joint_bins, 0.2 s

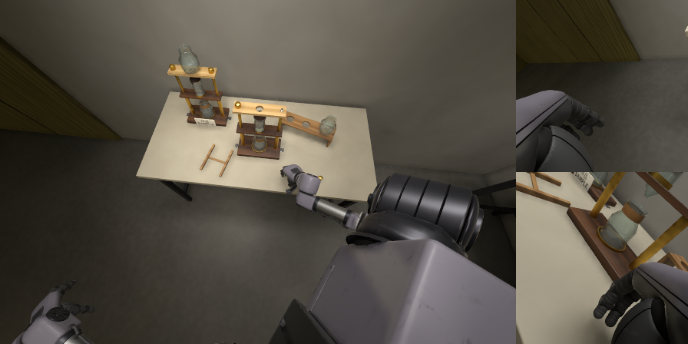R joints -32 16 98 -17 -38 53, 274 -404 51, 0 0 -100, 87 -50 0, 42, tips 15 18 124, 23 76 126, 5 76 125, -13 76 122, -34 76 109. L joints 21 20 77 22 -62 -5, 593 425 195, 0 0 -100, -100 0 0, 96, tips 15 12 123, 26 -105 124, 5 -106 125, -16 -106 122, -40 -102 103. Torso joints 563. Base. Camera 195 -47 932, 23 -32 -92, -81 -59 0

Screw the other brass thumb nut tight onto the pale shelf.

128 129 128 129 128 128 113 128 128 128 128 128 128 128 128 128 128 128 128 128 128 128 128 127 128 127 128 128 255 128 128 128 128 128 128 128 128 128 128 128 128 128 128 128 128 128 126 126
